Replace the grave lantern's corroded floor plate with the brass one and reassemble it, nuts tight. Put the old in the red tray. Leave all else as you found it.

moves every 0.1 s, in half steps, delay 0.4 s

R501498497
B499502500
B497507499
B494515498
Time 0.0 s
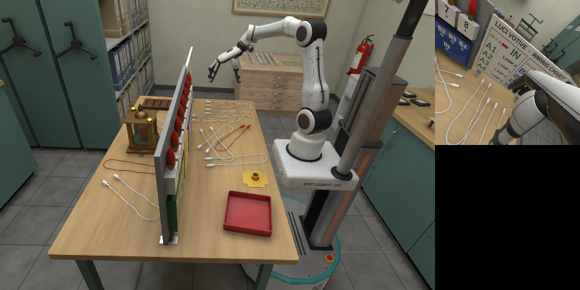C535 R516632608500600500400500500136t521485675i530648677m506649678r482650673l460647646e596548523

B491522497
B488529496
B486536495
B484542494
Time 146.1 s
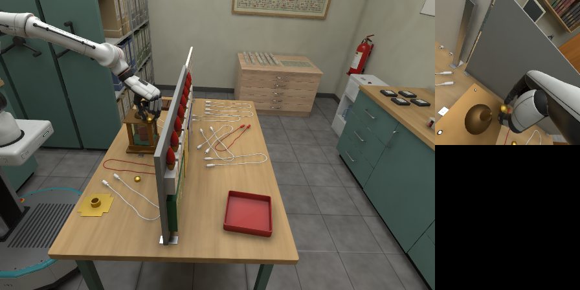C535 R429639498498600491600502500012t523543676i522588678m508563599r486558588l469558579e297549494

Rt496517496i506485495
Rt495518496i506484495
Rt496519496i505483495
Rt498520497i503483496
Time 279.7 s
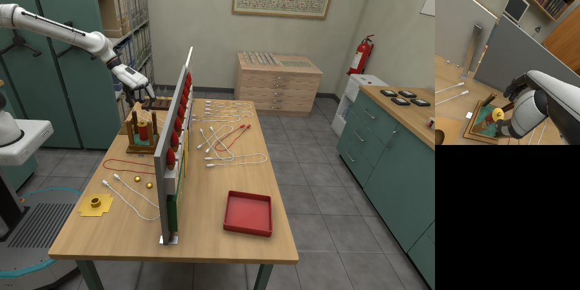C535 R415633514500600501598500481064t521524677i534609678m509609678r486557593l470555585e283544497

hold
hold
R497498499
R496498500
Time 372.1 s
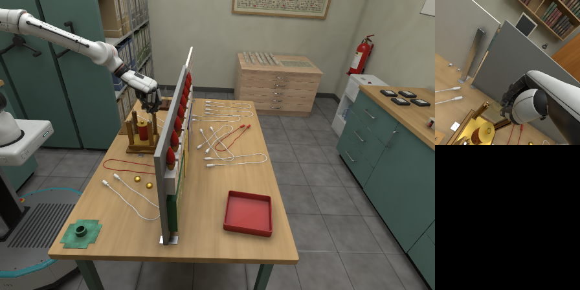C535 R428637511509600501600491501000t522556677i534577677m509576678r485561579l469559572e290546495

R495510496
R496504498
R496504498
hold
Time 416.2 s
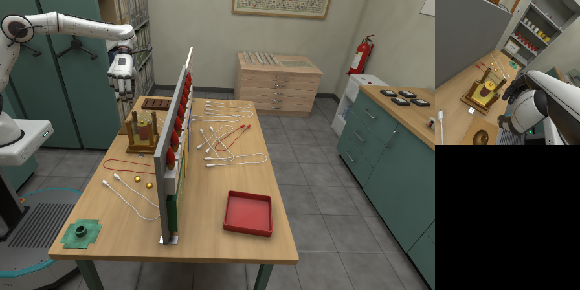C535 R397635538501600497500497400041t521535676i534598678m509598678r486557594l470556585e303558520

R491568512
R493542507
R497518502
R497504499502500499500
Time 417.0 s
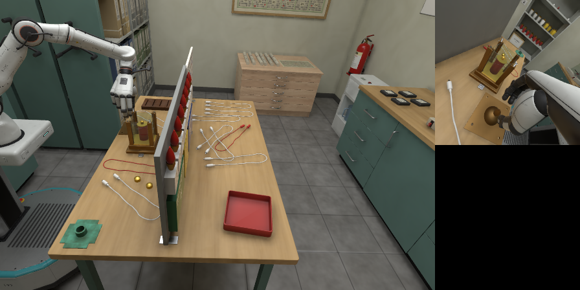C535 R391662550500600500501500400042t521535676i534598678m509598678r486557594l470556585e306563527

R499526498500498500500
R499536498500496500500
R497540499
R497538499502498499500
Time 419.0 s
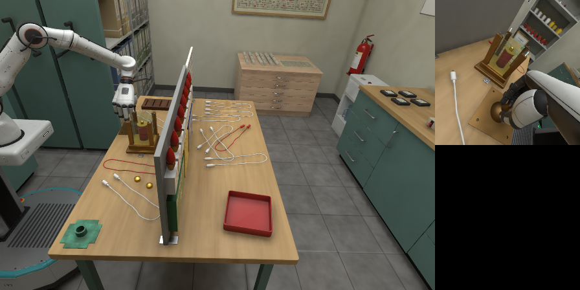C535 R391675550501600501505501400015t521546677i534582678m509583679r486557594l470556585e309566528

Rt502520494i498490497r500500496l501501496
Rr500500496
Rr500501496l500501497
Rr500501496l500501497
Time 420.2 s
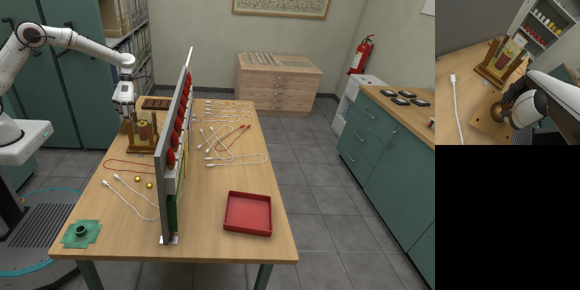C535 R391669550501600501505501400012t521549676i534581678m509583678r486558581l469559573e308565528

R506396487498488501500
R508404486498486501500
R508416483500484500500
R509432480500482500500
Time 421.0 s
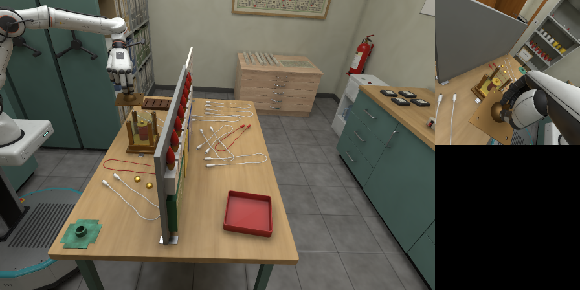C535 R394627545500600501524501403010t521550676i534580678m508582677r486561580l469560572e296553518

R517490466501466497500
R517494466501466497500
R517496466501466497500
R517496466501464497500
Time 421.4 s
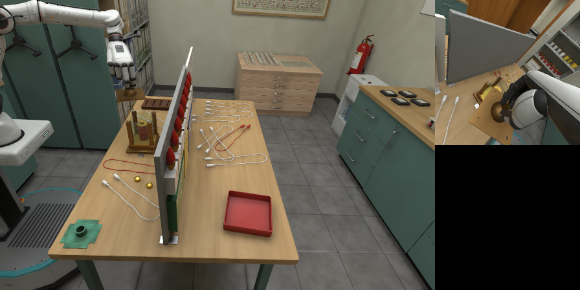C535 R398619539499600501543501410010t521550676i534580678m508582677r486561580l469560572e292550513

R517494466501466497500
R519494465501466497500
R519496465502466499500
R517496466502466499500
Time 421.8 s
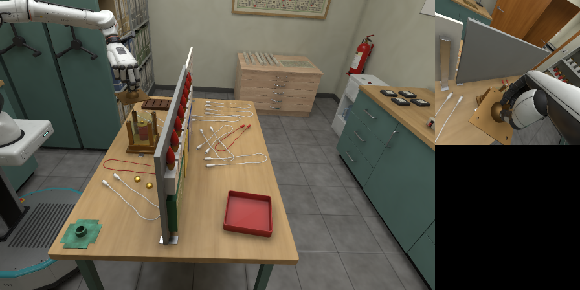C535 R402619532499600501566501425010t521550676i534580678m508582677r486561580l469560572e286546507

R517496466501466497500
R517498466502466496500t502527490i497486495
R517502466503466498500
R517506466502466499500
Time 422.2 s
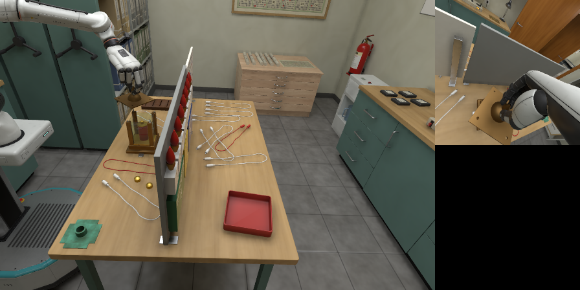C535 R407619525499600501583502445010t521550676i534581678m508582677r486561580l469560572e282544502

R517514466501466497500
R517522466502466496500
R517526466503468498500
R514522473502476499500
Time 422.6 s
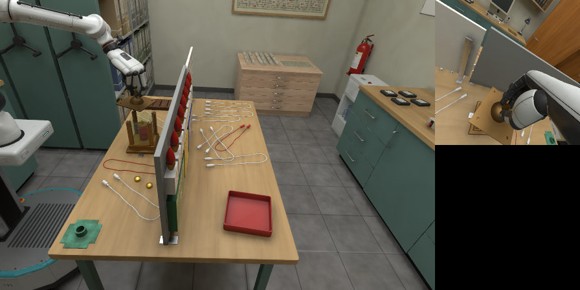C535 R411620518499600501595502469010t521550676i534580678m508582677r486561580l469560572e279543498

R508512483501484497500
R502502492501492497500
hold
hold
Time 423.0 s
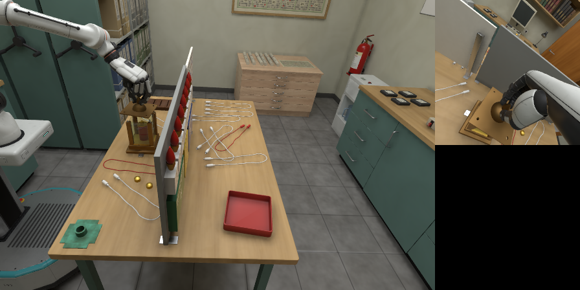C535 R415626511499600501600502494010t521550676i534580678m508582677r486561580l469560572e281543495

R496500500501500497500
R496502500502498496500
R493502500502496496500
R495500499501496495500
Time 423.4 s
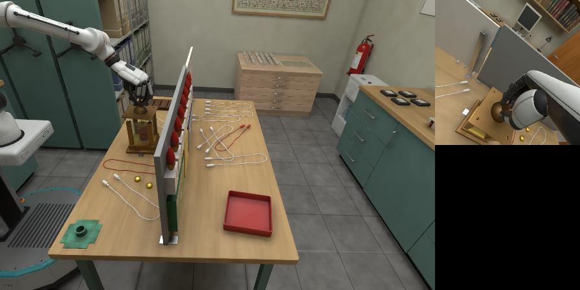C535 R416627510499600501600501499010t521550676i534580678m508582677r486561580l469560572e282544494

R495502499500496496500
R495504499
R493502500502498499500
R491500501
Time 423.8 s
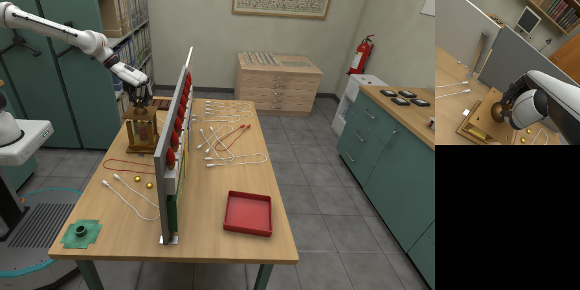C535 R416628510502600502600498501010t521550676i534580678m508582677r486561580l469560572e281543494

R495498496
R500496493
R504498495
R503498498
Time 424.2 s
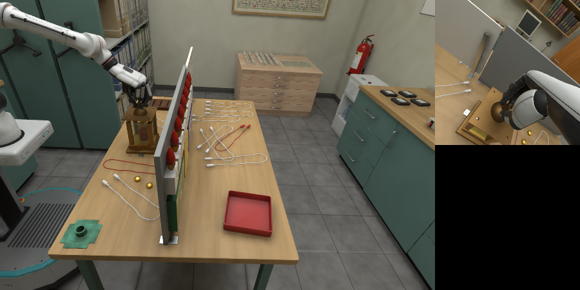C535 R415629510504600502600496503010t521550676i534580678m508582677r486561580l469560572e280543494

R502498503
R500498504
R499500505
R496500505
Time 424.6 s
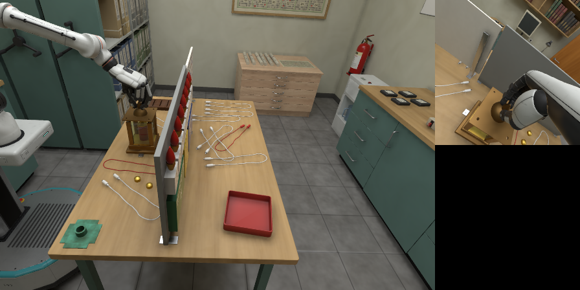C535 R416630510504600502600496503010t521550676i534580678m508582677r486561580l469560572e280543494

R493500504t502526490m500486493
R491500501
R492494495
R493494493
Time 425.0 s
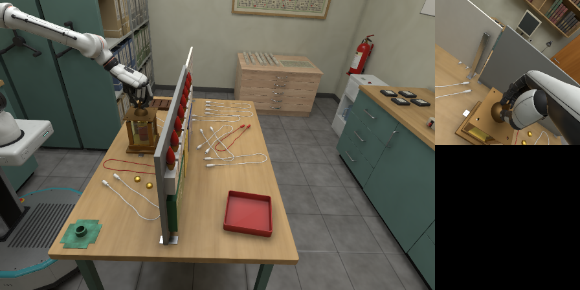C535 R416630511504600502600496503010t520550676i534580678m508582677r486561580l469560572e281543494

R495496491
R498496492
R501498497
R501502502
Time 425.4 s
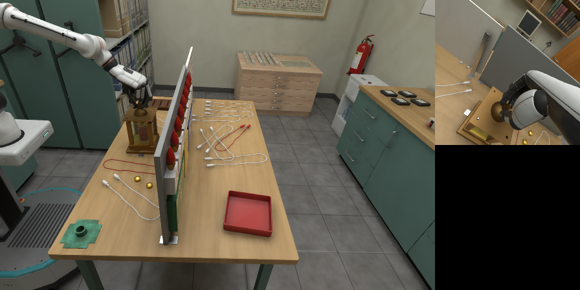C535 R415630511504600502600496503010t521550676i534580678m508583677r486561580l469560572e280543494

hold
hold
hold
hold
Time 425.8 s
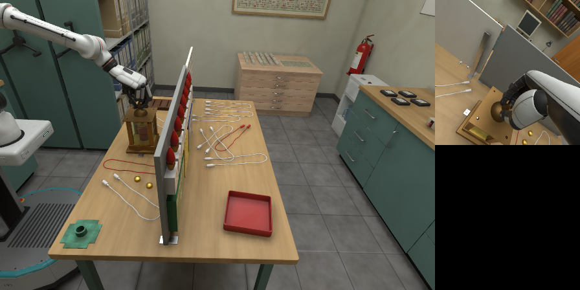C535 R415631510504600503600496503010t521550676i534580678m508582677r486561580l469560572e280543494

R499498498
R499502498
R499504498
R496504498
R496504498
R497506499
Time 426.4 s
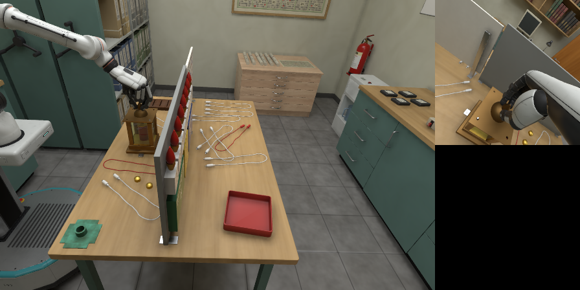C535 R415631510504600502600496503010t521550676i534580678m508582677r486561580l469560572e280543494

R497508499
R497496499
hold
R498496497
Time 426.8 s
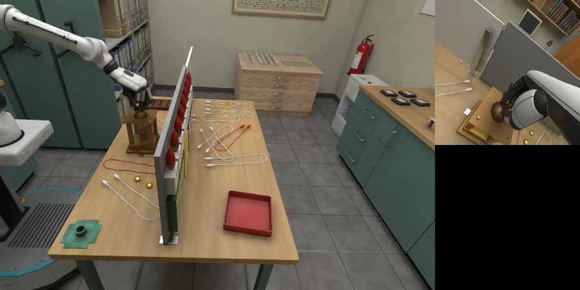C535 R415633510504600503600496503010t521550676i534580678m508582677r486561580l469560572e281543494

hold
hold
hold
R498498497t501523492i497488495m500488494
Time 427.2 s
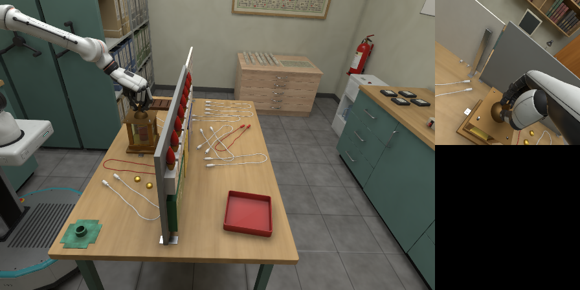C535 R415634511503600502600496503010t521550676i534580678m508582677r486561580l469560572e281543494

Rt500510497i498495498m500495498
Rt500499500i500501500m500501500
Rt500499500i500501500
Rt500498500i500502500m500502500
Rt500498500i500502500m500502500
Rt500496500i500504500m500504500r500500501l500500501
Rt500491500i500512500m500510500r500500504l500500504
Rt500490500i499515499m500511500r500499506l501497507
Rt501493500i499510500r500497510l502495506
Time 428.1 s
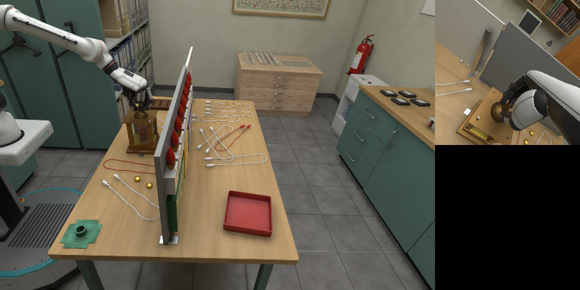C535 R416634510504600502600496503015t521547676i535583678m508584678r486561580l469560572e281543494

Rl501497506
Rr500499503l501499505
Ri500499500r500500503
Rl501500502
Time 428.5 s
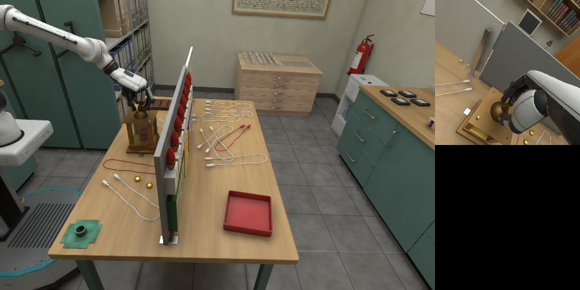C535 R416634510504600502600496503033t521539676i535594678m509594677r486561584l469559576e281543494

Rl500500501
Rr500499502l500500501
hold
hold
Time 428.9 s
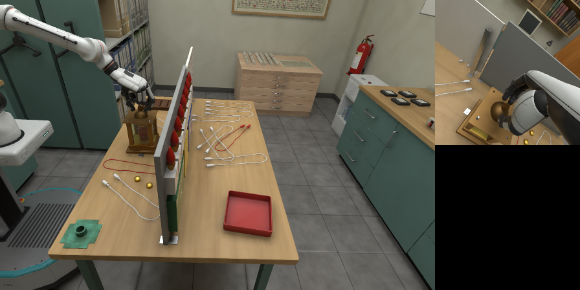C535 R416634510504600502600496503040t521536676i534598678m509597678r486558591l470555583e281543494

R497490499
R497480499
R497462499
R499450498
R499454498
R499468498
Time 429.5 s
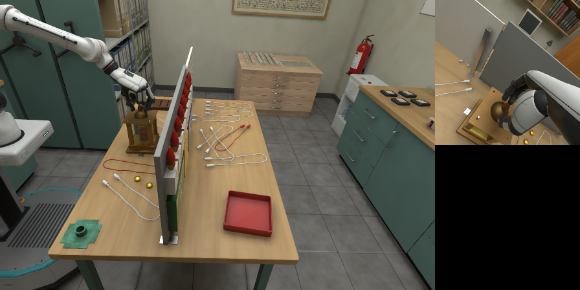C535 R415633510503600502600496503040t521536676i534597678m509597678r486557594l470555585e281543494

R497482499
hold
hold
hold
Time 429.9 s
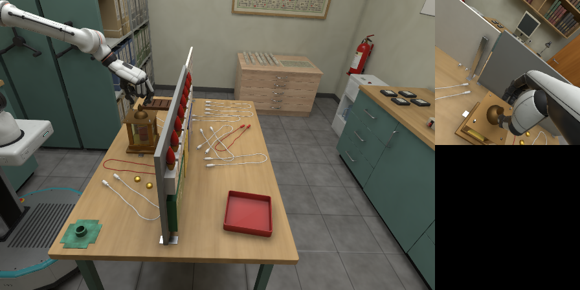C535 R415624510504600502600496503040t521536676i534597678m509597678r486557594l470555585e279543494

Rt500496501i500505501m500497499
R499498498t500483503i497521504m499481485
Rt500465502i494535502m499466459
Rt500462500i493540498m500470441
Rt500466496i492530495m501489451
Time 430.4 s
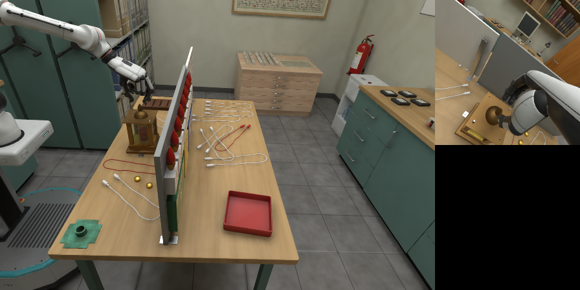C535 R415622510504600502600496503040t521536676i534597678m509597678r486557594l470555585e279543494

Ri493516496m501498475
Rm501498491
Rm501499494
hold
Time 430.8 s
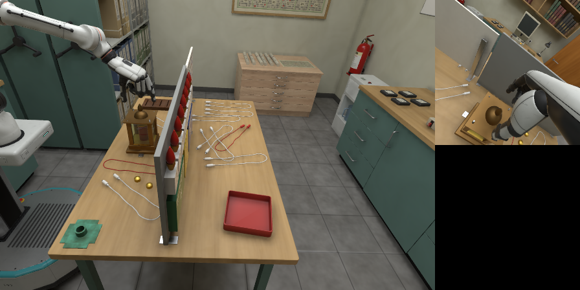C535 R416622510504600502600496503081t521498679i527639679m508561625r486557594l470555585e279543494

Rt500499500m500501497
Rt500507501i500497501
R499492487500494500500t500513501i500492501
R501484471498488501500t500513501i499488501
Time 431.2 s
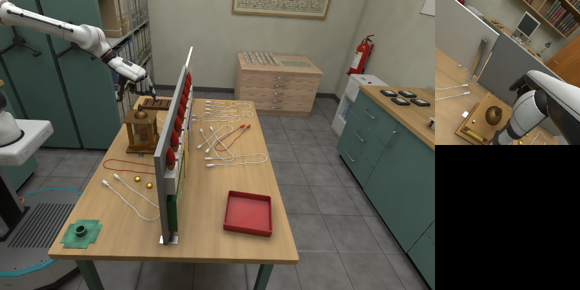C535 R415622510504600502600496503098t521485675i522646677m509561607r486557594l470555585e279543494

R504480449498480501500t500510501i500488500
R506482433498470501500i500490500
R505492424497468499500i500489500
R505506424497468499500t500501498i500489500
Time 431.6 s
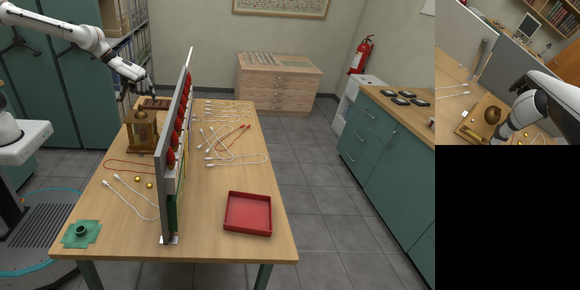C535 R416621508503600502600496507087t521493676i522640678m509562605r486557594l470555585e279543494

R505524427498468501500t500508499i500490500
R506540429498470501500t500510500i500489500
R507556430497470499500t500511500i500489500
R503570432497470499500t500511500i500488500
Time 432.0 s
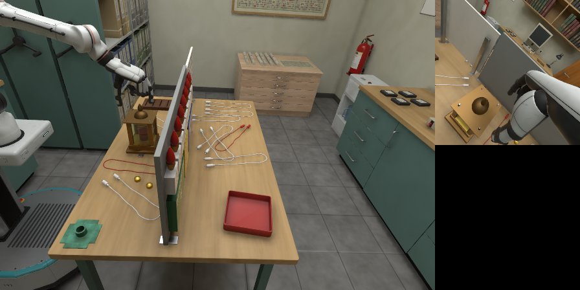C535 R417619494503600500596497528072t521500677i521625678m509562605r486557594l470555585e282544490

R504580434497472499500t500510500i500488500
R504586437497472499500t500510500i500488500
R504588437497472499500t500510500i500494500
R504586437497472499500t500511500i500496500
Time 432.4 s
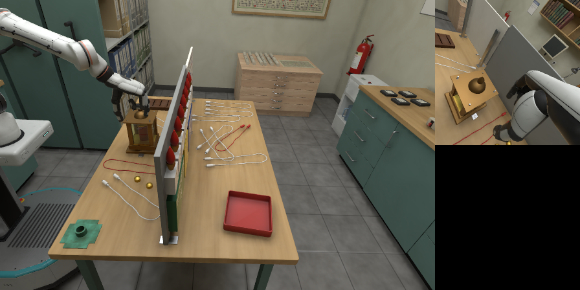C535 R419629479503600498586498550053t521512677i521611678m509562605r486557594l470555585e291547484

R501586436496472498500t500511500
R502586438496474498500t500502499i500495499
R504586437497474499500t501509498i501487497m500500497r500500497l501501498
R505582439499474498500t500504500i499500500m500501500r499500500l501500500
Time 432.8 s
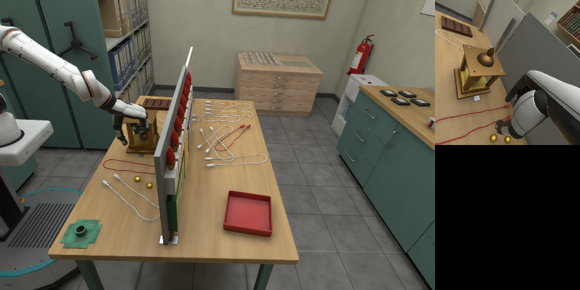C535 R420648465504600497573499568034t521525677i522599678m509561605r486557594l470555585e302554476

R501566452499478498500t500507499i500496499m500501500r500500499l500500499
R499544468499486498500t499498501i499507501m500500502r500500501l500500501
R501520486497494499500t500499501r500500501
R500506496497498499500
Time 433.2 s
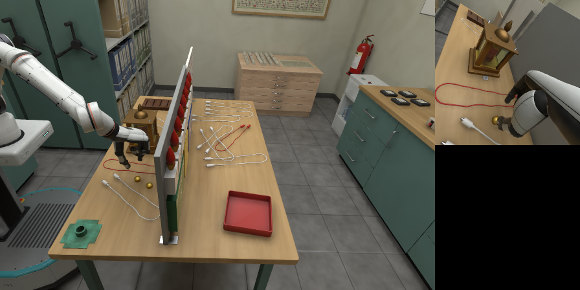C535 R421667451506600496557500582021t522534676i522591677m509561603r486557593l470556584e314565466

hold
Rt500501500
hold
hold
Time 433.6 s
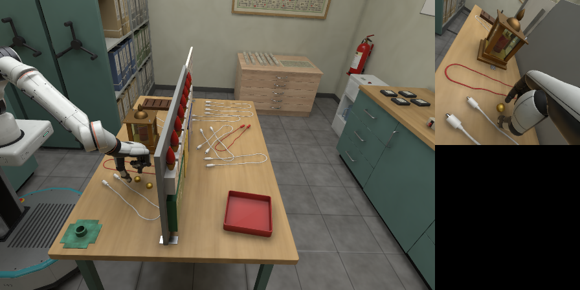C535 R422676444507600496549500587023t521535677i522596678m509562605r486557594l470556584e320574460

R498496504
hold
hold
R498498501
hold
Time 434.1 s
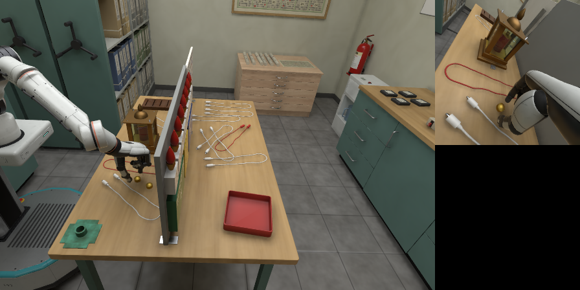C535 R422676444507600496549500587022t521536677i521597678m509562605r486557594l470556584e320574460

hold
R502502508
R504508514
R503520512
R500528504
R499526503
R498516501
